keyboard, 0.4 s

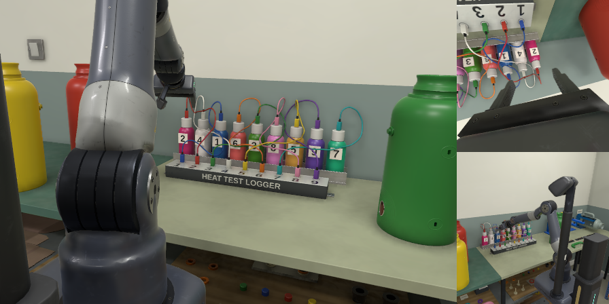R -150 121 1073, 0 58 81, -100 -1 1, 80. Base. Camera 375, 1 25 97, 100 -2 0

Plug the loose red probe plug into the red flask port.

esc
